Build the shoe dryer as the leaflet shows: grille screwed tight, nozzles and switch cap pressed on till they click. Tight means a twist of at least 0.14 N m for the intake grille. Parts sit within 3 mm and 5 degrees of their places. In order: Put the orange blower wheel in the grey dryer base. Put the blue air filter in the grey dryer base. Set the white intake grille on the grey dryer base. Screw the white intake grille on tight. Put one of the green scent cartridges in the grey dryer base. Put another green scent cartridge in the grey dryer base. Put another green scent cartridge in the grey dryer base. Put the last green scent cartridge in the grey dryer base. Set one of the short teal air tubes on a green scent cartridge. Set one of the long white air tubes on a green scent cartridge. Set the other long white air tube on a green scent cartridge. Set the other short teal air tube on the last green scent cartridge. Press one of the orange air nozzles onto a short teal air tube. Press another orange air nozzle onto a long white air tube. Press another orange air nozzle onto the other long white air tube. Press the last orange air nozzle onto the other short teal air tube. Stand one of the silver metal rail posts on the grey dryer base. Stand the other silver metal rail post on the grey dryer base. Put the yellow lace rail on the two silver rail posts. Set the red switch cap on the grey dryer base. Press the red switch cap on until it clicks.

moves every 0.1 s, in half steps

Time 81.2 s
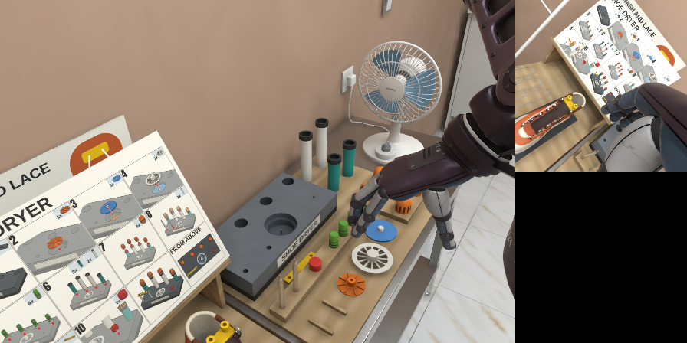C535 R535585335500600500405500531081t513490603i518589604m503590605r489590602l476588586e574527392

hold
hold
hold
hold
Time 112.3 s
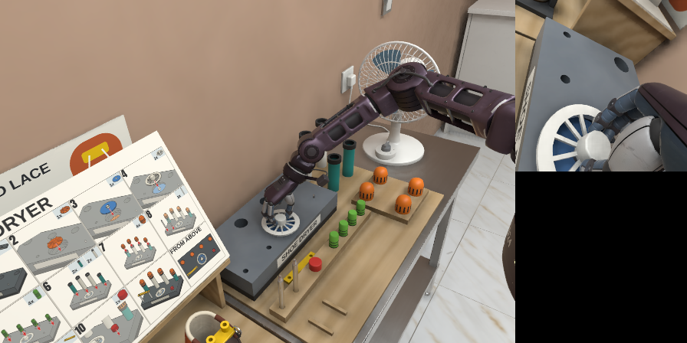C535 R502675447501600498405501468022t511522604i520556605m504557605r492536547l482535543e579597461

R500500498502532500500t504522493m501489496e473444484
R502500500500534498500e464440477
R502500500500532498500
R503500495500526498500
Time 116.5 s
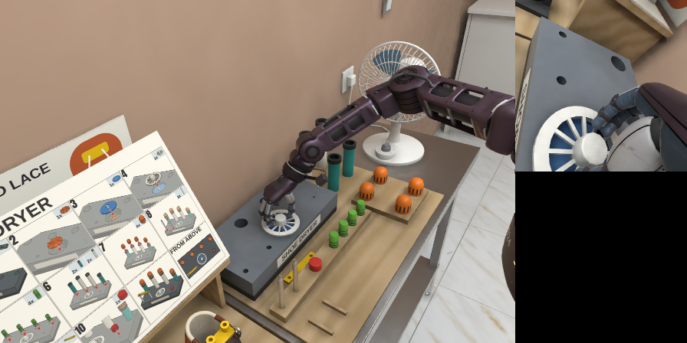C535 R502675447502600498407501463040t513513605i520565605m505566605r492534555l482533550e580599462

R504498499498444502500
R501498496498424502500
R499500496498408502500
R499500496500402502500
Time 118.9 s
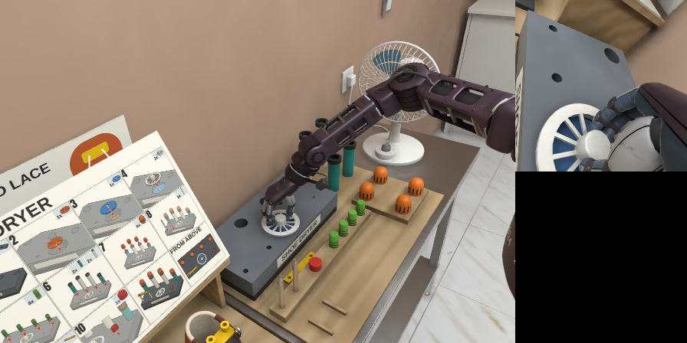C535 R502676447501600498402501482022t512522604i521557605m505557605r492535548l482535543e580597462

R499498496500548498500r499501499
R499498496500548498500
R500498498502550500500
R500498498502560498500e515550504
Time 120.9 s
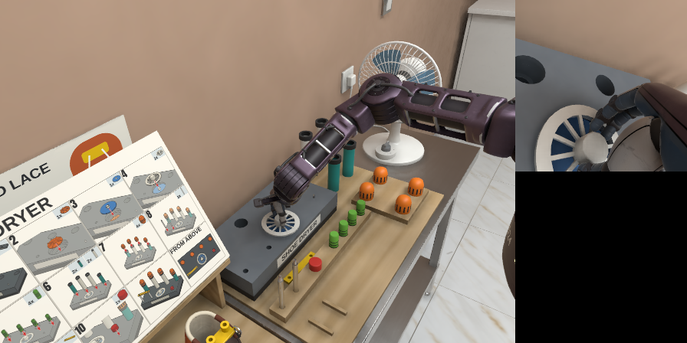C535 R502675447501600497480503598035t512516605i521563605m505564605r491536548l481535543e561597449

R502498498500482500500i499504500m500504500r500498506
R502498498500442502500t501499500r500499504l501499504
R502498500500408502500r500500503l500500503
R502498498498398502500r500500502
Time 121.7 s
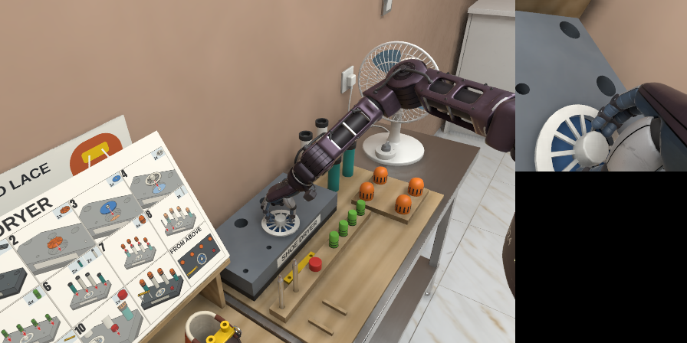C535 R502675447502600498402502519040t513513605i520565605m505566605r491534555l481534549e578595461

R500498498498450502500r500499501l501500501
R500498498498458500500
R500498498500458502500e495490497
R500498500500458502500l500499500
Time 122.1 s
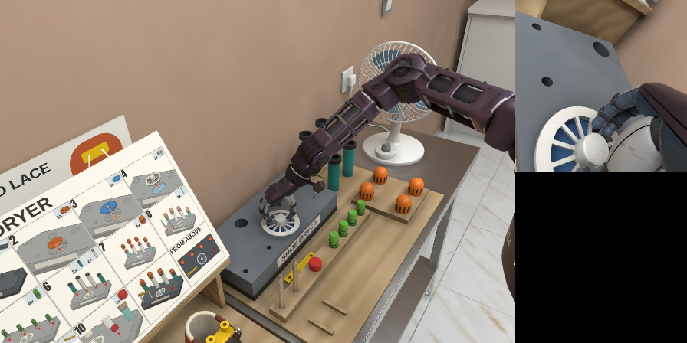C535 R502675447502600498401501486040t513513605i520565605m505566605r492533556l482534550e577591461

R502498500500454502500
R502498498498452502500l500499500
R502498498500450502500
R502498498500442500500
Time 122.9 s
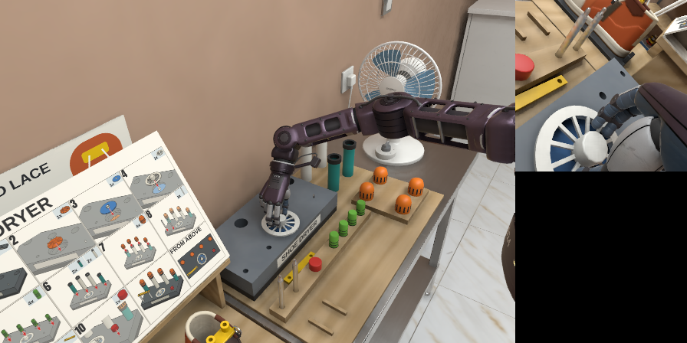C535 R502674448501600497460498409040t513513605i520565605m505566605r492533556l482533550e570610455

R501502496500448502500t500506499i500498500m500497499r500500499
R503506495502480500500t500504500i500496500m500496500
Rt500507499i499497500m500497500
R502500500t501514497i499493499m500493499r500500498l501501498
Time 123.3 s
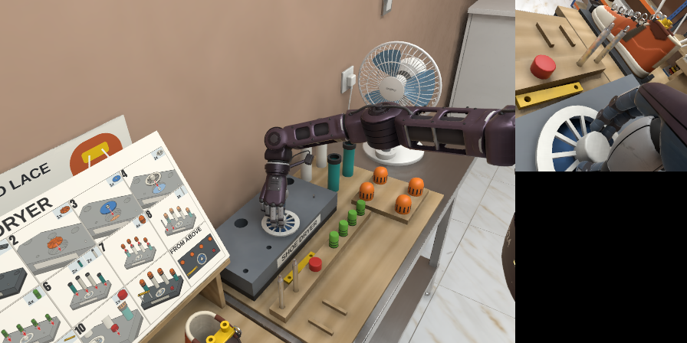C535 R502675447501600497475498403028t513520604i520560605m505560605r492533555l482533550e562612448

Rt502520494i499490498m500490497r500500497
Rt500497500i501499500m500501500r500500501l500500501
Rt500505500i500498500m500498500r500500501l500500501
Rt501514497i499494499m500494499r500501499l500500499
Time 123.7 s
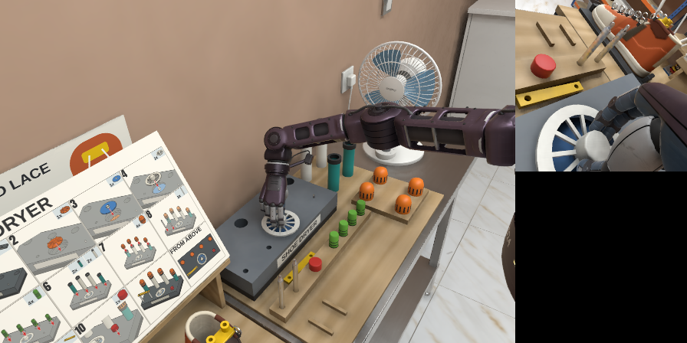C535 R502675447501600498475498403025t513521604i520558605m505558605r492533555l482533549e562612447

Rt502522493i499491498m500490497r500500497
R500500498500506500500
R500500498502536500500t502522492i499489497m500489496r500500498l501500498
R501498496502570498500t501521493r500500498
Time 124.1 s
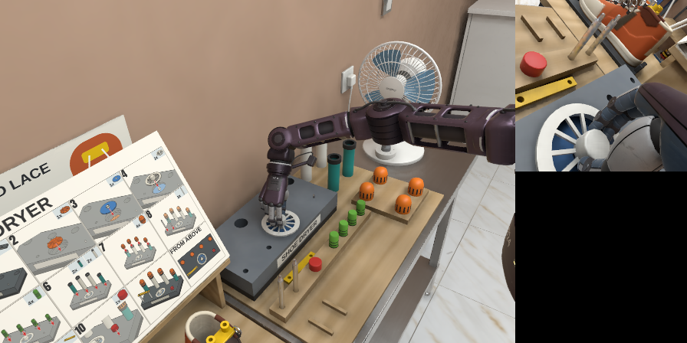C535 R502676448502600499458500409022t513522604i521557605m505557605r492533552l482533546e566612451

R501498496502592500500m500490497r500500498l500500498e582470565
R502500498502600500500r500500498l500500498
R502498498500584500500
R499498496498564500500e520458515
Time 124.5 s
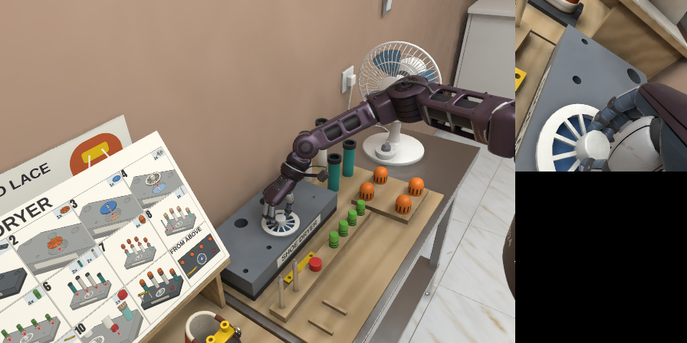C535 R502676447502600499412501453022t512522604i521556605m506557605r492533549l482533544e580604461

R500500498500550500500t503522492r500501498l500501499
R500498498500546498500
R500498498500546498500e480452491
R500500498500544498500e487470494
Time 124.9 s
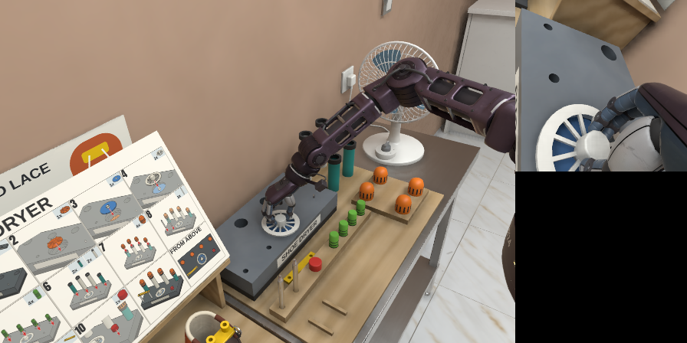C535 R502676447502600498401501486022t512522604i521556605m506557605r492534548l482534544e578594461

R501500496500542498500e503504504
R499498496500542500500t504522492m499490496r500501499l500501499
R500498498502542500500
R500498498502552498500t506522493e506532501
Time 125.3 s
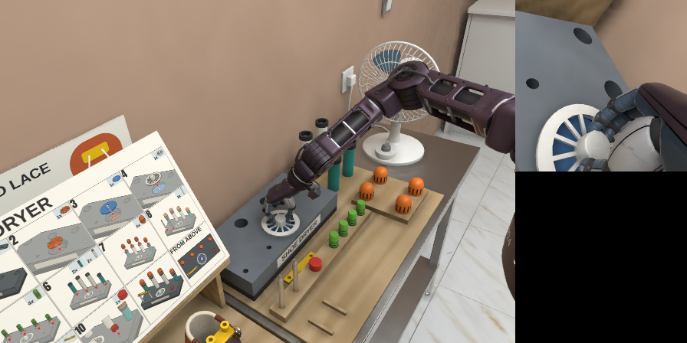C535 R502676447502600498402502517022t512522604i521556605m505557605r492535547l482535543e580596462

R500498498502576498500
R500498498502596498500
R500498498502604498500e445514470
R500498498502602498500e431498459
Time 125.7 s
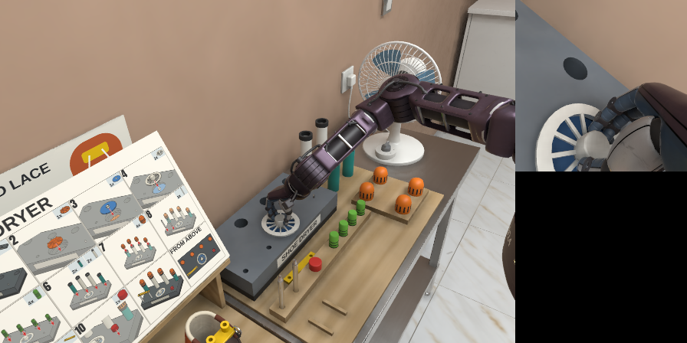C535 R502676447501600497435503576022t514522604i521556605m505557605r492535547l482535543e574602458

R500500498501602496500e424480448
R500498498502588498500e430474448
R502498498502548498500
R502498498502516498500
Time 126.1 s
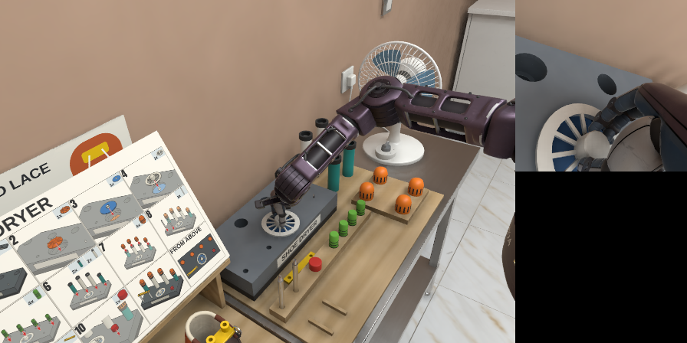C535 R502676447501600498480503598022t514522604i521556605m505557605r492535547l482535543e562599450

hold
hold
R500496498t501514496i499494499m500494498r500501500e495488497
Rt500502500i500499500m500499500r500501500e495488497
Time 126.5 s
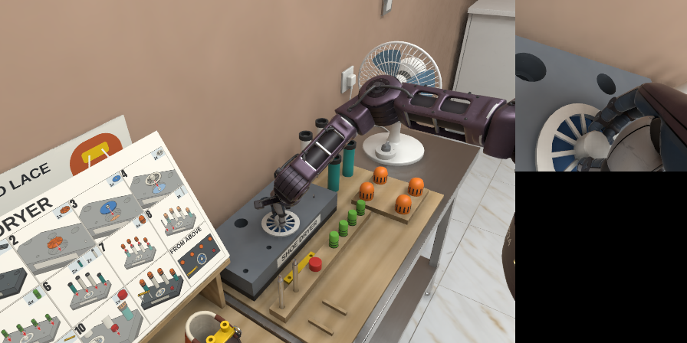C535 R502676447502600498480502598023t514521604i521557605m505557605r492536547l482535543e561598449

Rt500498500i500502500m500502500r500499500e495490497
R502494498t500497500i500504500m500504500r500499500
R502494498t500492500i500508500m500508500r500499501l500499501
R502496498500494500500t500492499m500508500r500498502e505490503
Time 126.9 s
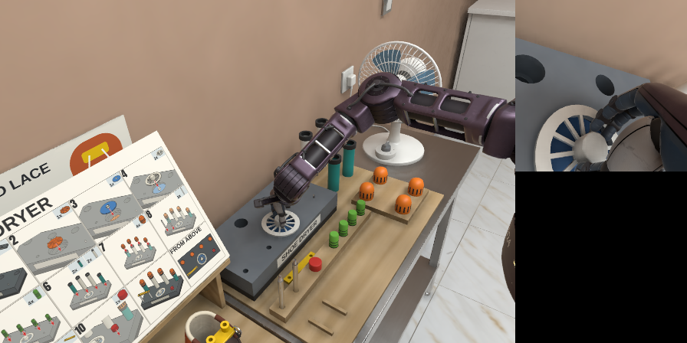C535 R502675447501600498480502598031t514517605i521561605m505561605r492535547l482535543e560596448

R502498498498458500500t499495500i499504500m500504500r500499505l500498504e521488521
R502498498498420502500t499499500l500499503
R502498498498402502500r500500503l501499505
R502498498498398502500r499501503
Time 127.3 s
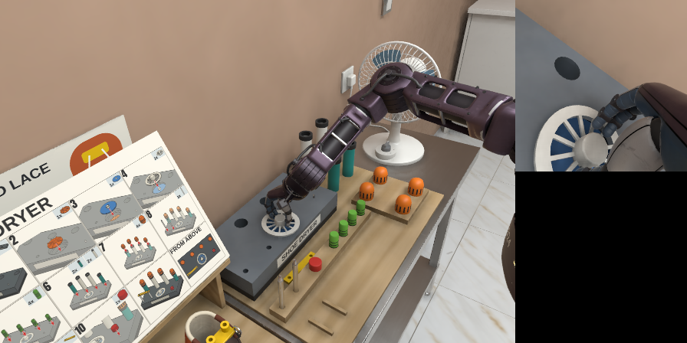C535 R502675447502600498429503571040t513513605i520565605m505565605r492533552l482533548e568594455

R502500498499398504500i500501500r500500502l500500501
R502498498499402504500r500500502l500500502e558512534
R502498498498422502500r500500502e542514522
R502498500498444502500
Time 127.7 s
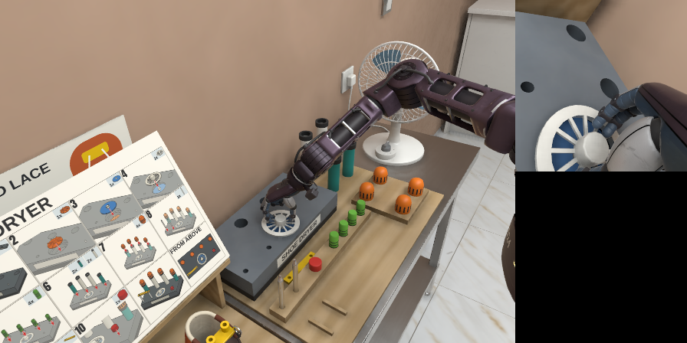C535 R502675447502600498401502514040t513513605i520566605m505565605r492534555l482533550e579595461

R502498498498454502500
R500498498498456502500
R500498500500458502500e498504500
R498498500500456502500
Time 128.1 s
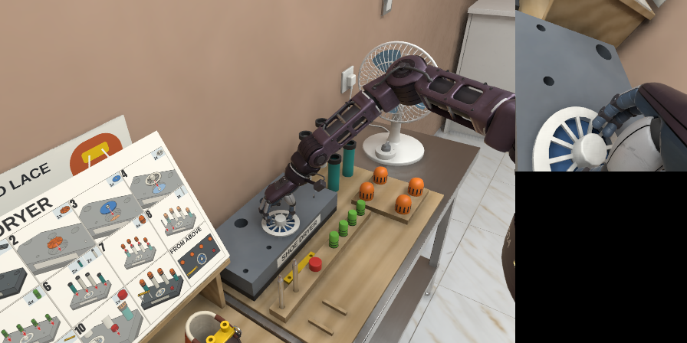C535 R502675447502600498402501482040t513513605i520566605m505565605r492534555l482533550e578593461

R504500497500454500500
R504500497500452502500
R502498498500450502500
R502498498498432502500
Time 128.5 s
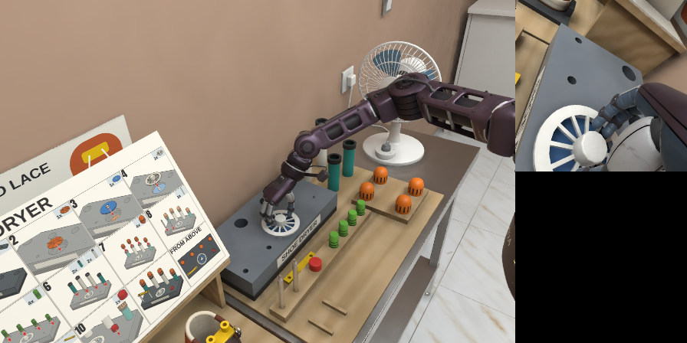C535 R502675448502600498415501448040t513513605i520566605m505565605r492534555l482533550e581603462

R499500496498412502500
R499500496498400502500
R499500496500404502500t500504500i500497500m501497500
R501502496500436502500t500505500i500495500m501496500
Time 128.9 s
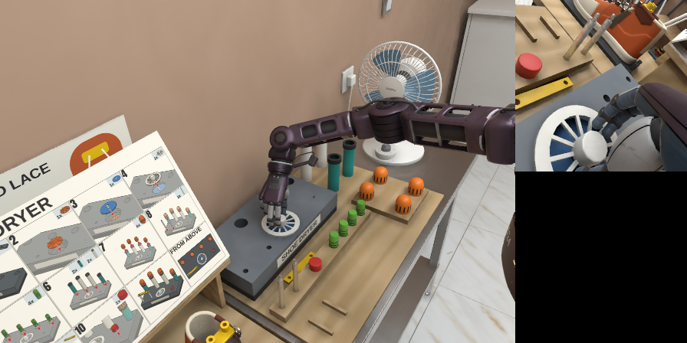C535 R502675447501600497466497406037t513514605i520564605m505564605r492534555l482533550e568612452

R501504496500472500500m500496500
Rt500506499l500500499
Rt500501500l501500500
R502500498t500506499i500497500m500497500l500500499
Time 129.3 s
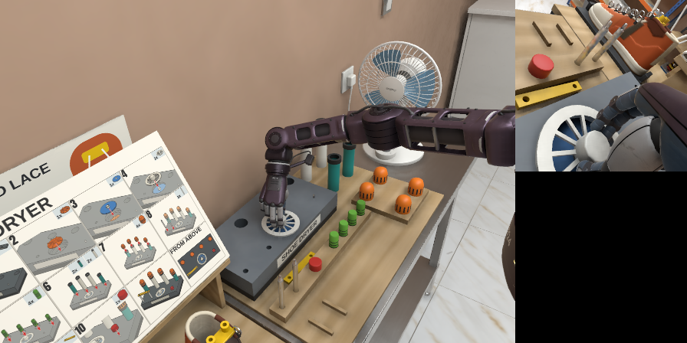C535 R502676447501600497472497404029t513519604i520561605m505561605r492534555l482533550e563613448

Rt500502500l501500500
Rt500501500i500496500m500496500l500499500
Rt500498500i500496500m500496500
Ri500495500m500501500
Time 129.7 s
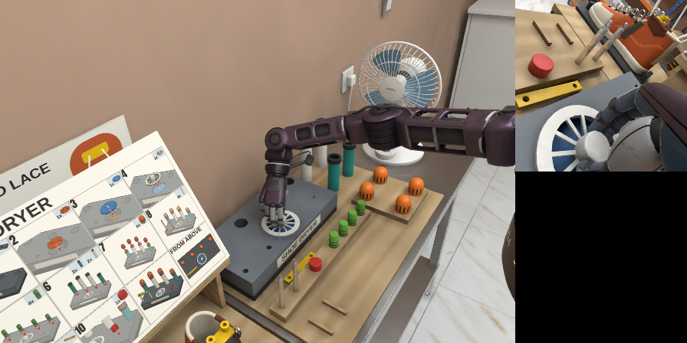C535 R502676447501600497472498404026t513518604i520557605m505557605r492534555l482532550e563613448

Rt500507499i500498499m500498499l500501500
Rt501516497i499494498m500494498r500500498l500501498
R502498500502502500500t501518495i499493497m500492497l501500498
R500498498502530500500t501515496i499493498m500493498r500500497l501500498e537486533
R500498498502568500500t501515496i499491498m500492498l501500498
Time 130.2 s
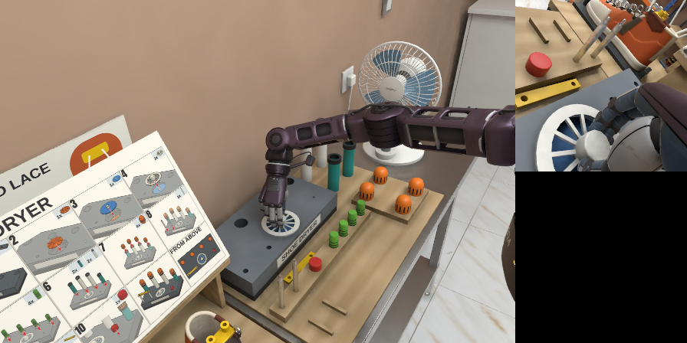C535 R502676447502600498464499407023t513521604i520557605m505557605r492534553l483533548e566612451

R502498498502592500500t501517496r500500498
R502498500502600498500t502518495i498490498m499491497r500500498l500500498e568460549
R502498498500586500500t502520494i498489497m499490496r500500498l500500498
R500498498500564502500t503521493m499489496r500500498
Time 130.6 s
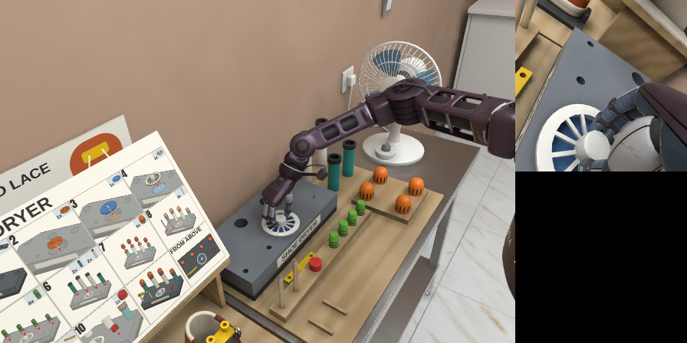C535 R502676447502600499414501449023t512521604i520556605m505557605r492534551l482533546e580604461

R500498498500552500500r500500498l500500498
R500498498500546500500m500490496r500500498l500501498
R502498498500544498500r500501498
R502498498500544498500e492476499
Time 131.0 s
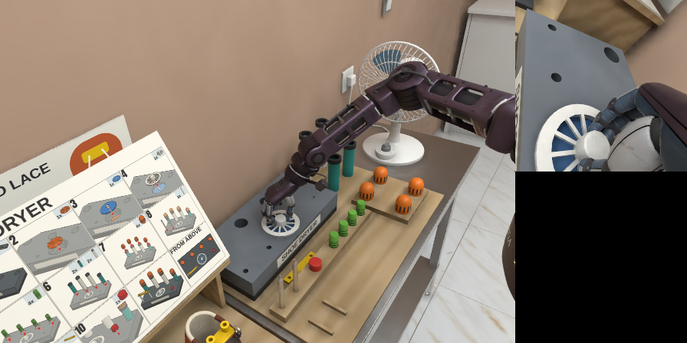C535 R502676447501600498402501482022t513521604i520556605m505556605r492534548l482534544e579595461

R501500496500546498500
R501498496500546500500
R502498498502546500500r499501499l500501499e517536506
R502498498502562498500
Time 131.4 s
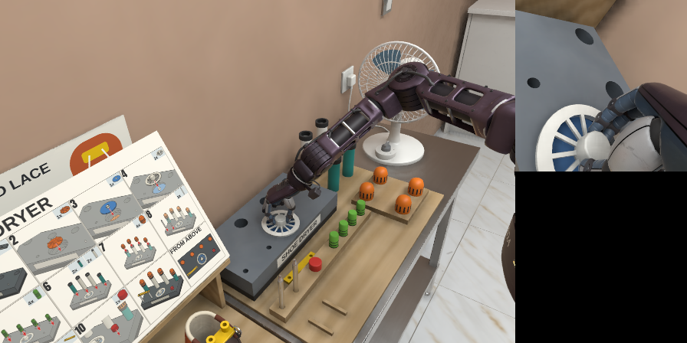C535 R502676447501600498401502515022t512521604i520556605m505557605r492535548l482534543e581598462

R502498498502586498500
R500498498502598498500e463518479
R500498498502602498500e443508468
R502498498501602496500e433498459
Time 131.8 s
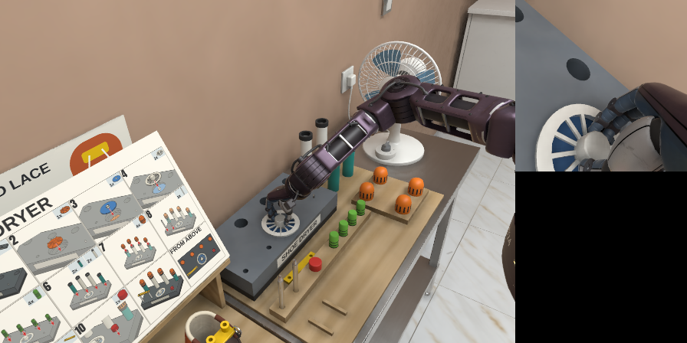C535 R502676447501600497433503574022t512521604i520556605m505556605r491535547l482535542e573603458

R501498496501602496500e419480445
R502498498501578496500e436476453
R502496498502538498500
hold
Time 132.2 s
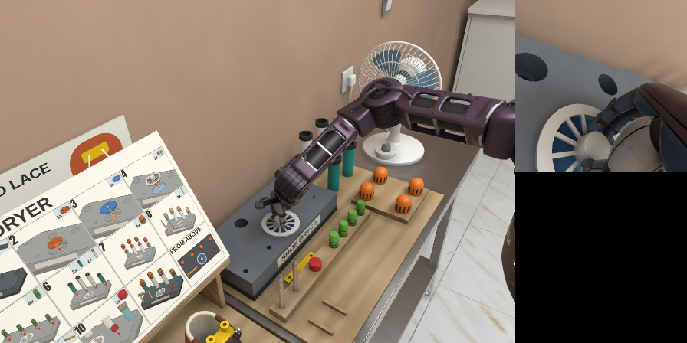C535 R502676447501600498479503598022t512521604i520556605m505556605r491535547l482535542e562600450

hold
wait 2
R501496496
hold
hold
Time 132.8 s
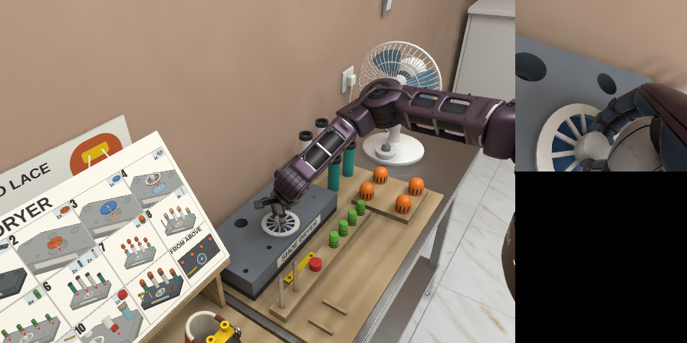C535 R502676447501600498480503598022t512521604i520556605m505556605r491535547l482535542e562600449

R501494496t502516496i499493498m500493498r500501500e498490498
Rt501505499i500498499m500498499r500501500e498486498
R501494496t500499500i500501500m500501500r500499500
R502492498t500497500i500503500m500503500r500499500
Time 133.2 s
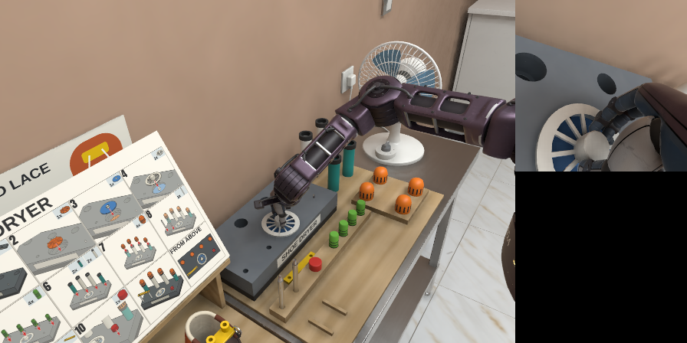C535 R502676447501600498480503598026t512520605i520558605m505558605r491535547l482535542e561598449

R502492498t500494500i500505500m500505500
R502494498500494500500t500491500i500508500m500509500r500499502l500500502
R500498498500460500500t500494500i500506500m500506500r500499505l501498503
R500500500500422502500t500497500l501498505e546484538
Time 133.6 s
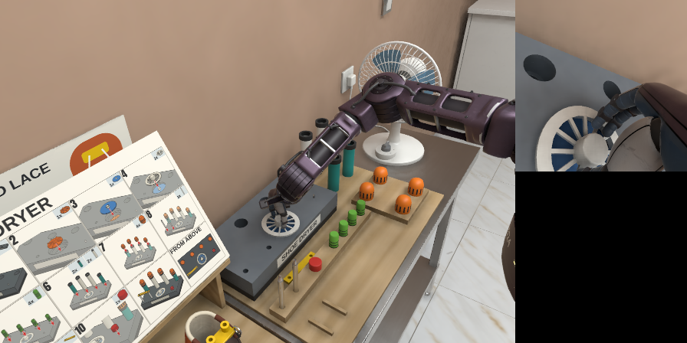C535 R501675447502600498460503592041t512512605i520565605m505566605r492534550l482534545e563597451

R504500499498404502500l500499503
R504498497498398502500r500500502
R502498498498398502500t500501500r500500502l500500501
R502498498498404502500l500500501e553502529
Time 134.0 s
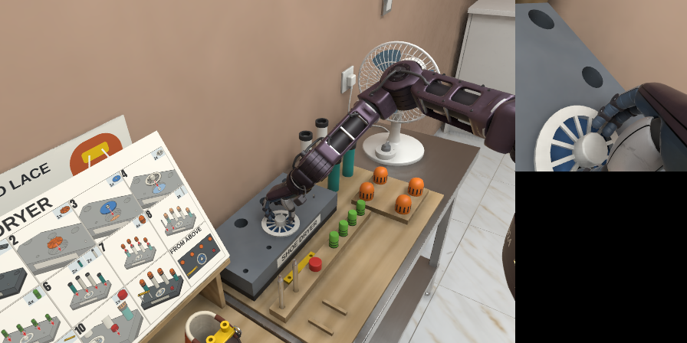C535 R502675447502600498412503548041t512512605i520566605m505566605r492534553l482533547e575595459

R502498498498424502500r500500502l500500501
R502500498496446503500l500500501
R500498498498458502500l501500501
R502498498498460502500r500500501l501500501
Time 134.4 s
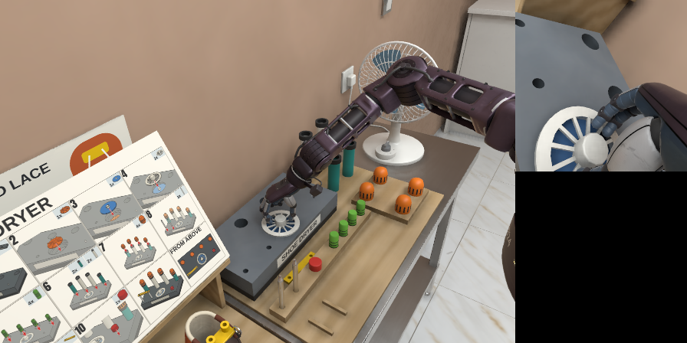C535 R502675447502600498400502500040t512513605i520566605m505566605r492534555l482533549e578593461

R502498500500460502500l500500501
R498498500500460502500l500500501
R500498498500460502500
R504500497498458500500
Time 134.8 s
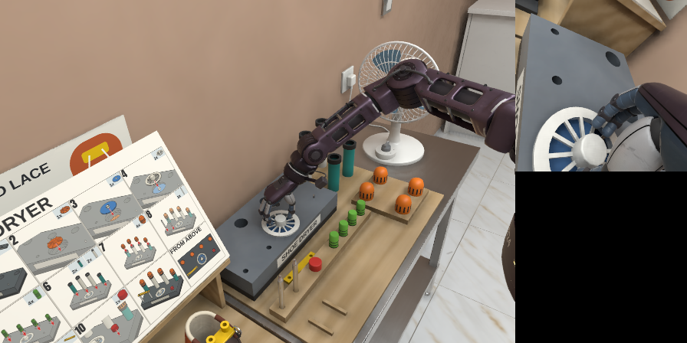C535 R502675447501600498403501475040t512513605i520566605m505566605r492534556l482533550e579595461

R504498497500456500500
R502498498500448502500
R500500498500428502500
R500500498498410502500
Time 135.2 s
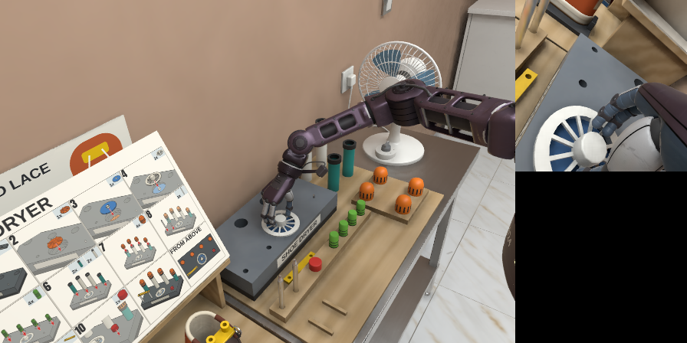C535 R502675448502600498427500431040t512513605i520566605m505566605r492534556l482533550e579606460

R499500496498402502500
R501500496498410502500t500505500i500495500m500495500
R501504496500448502500
R501504496t500501500i499500500m500499500
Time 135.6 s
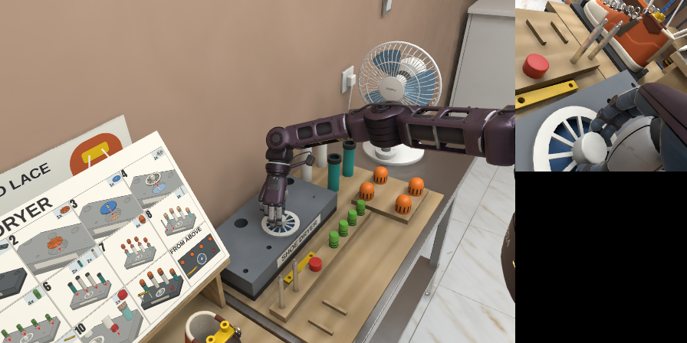C535 R501676447501600497470497405032t512517605i520562605m505562605r492534556l482533550e565613450

R504502497t501511498i499495499m500496499r500500499l500500499
R504500499t500502500i500499500m500499500r500501500l501500500
Rt501511498i500494499m500494499r500500498l500500499
Rt502517495i499492498m500492497r500500497l500500498
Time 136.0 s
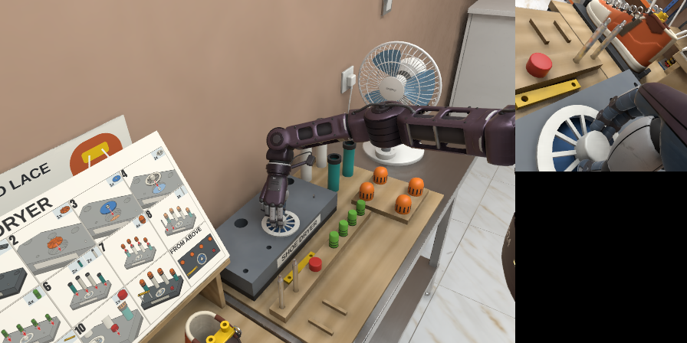C535 R502676447501600498470498405025t513521604i520559605m505559605r492534554l482533549e565613449

Rt503527490i499487497m500488496l500500498
Rt503530487i499486496m500487495r500500498l501500498
Rr500500498l501501498
R499498496500512500500t504532486i498484495m499485494r500500498
